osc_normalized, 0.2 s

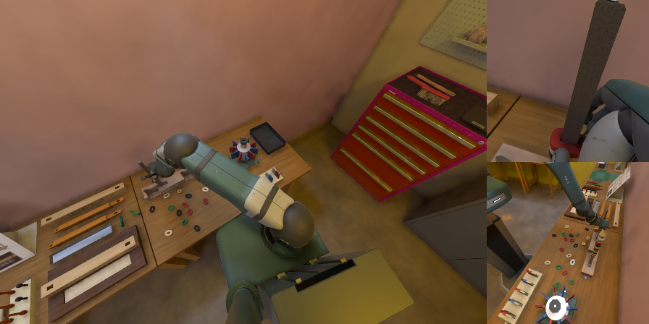R 576 476 149, -6 49 -87, 99 11 0, 13, tips 18 26 106, 18 65 108, 7 43 68. Base. Camera 5 150 978, 51 -18 -84, -33 -94 0

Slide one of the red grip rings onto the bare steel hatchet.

[0.005, -0.005, 0.001, -0.011, 0.001, 0.013, 0.78, 0.000, 0.000, 0.000, -0.005, 0.006, -0.002, 0.000, 0.000, 0.000, 0.000, 0.000, 0.000]
